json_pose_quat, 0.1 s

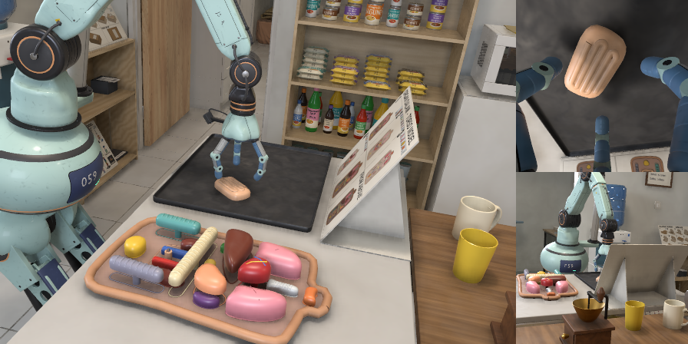R 406 91 63, -1 0 -100, 66 75 -1, 90, tips 0 -53 147, 46 26 147, -46 27 147. Base. Camera 677 -970 582, -18 88 -43, 97 24 8
{"arm": {"position": [0.406, 0.091, 0.063], "rotation": [0.004, -0.352, -0.936, 0.001], "gripper": 0.090, "thumb": [0.000, -0.053, 0.147], "index": [0.046, 0.026, 0.147], "middle": [-0.046, 0.027, 0.147]}, "base": [0.000, 0.000, 0.000]}

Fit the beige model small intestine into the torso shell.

{"arm": {"position": [0.404, 0.089, 0.044], "rotation": [0.004, -0.336, -0.942, 0.001]}}
